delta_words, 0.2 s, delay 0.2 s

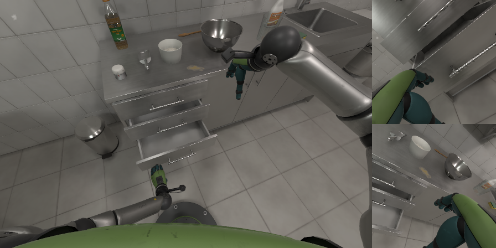R 174 359 416, 0 100 0, -10 0 100, 96, tips 15 -12 123, 21 106 124, 4 106 125, -13 107 122, -28 104 102. L -144 908 239, -11 95 30, 34 32 -89, 96, tips 15 12 123, 21 -104 125, 4 -107 126, -13 -107 122, -28 -104 102. Camera 1440, 0 83 56, 100 0 0

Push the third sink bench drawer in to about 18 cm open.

R right 0 L left 18 down 16 away 47 tipaway 0t500500500i500499500m500500500r500500500
